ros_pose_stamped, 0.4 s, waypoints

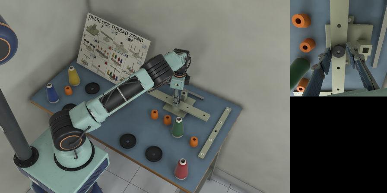R 613 -111 837, 0 -1 -100, 96 29 0, 40. Base. Camera -353 -582 2083, 54 37 -75, 56 -83 -1
pose: {position: {x: 0.6132, y: -0.1109, z: 0.8369}, orientation: {x: 0.596, y: 0.803, z: -0.004, w: 0.002}}
gripper: {position: 0.0402}
base: {forward: 0.0000, left: 0.0000, turn_left: 0.000}

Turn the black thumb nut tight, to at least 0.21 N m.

pose: {position: {x: 0.6125, y: -0.1113, z: 0.8371}, orientation: {x: 0.598, y: 0.801, z: -0.004, w: 0.003}}
gripper: {position: 0.0202}
base: {forward: 0.0001, left: 0.0000, turn_left: 0.000}
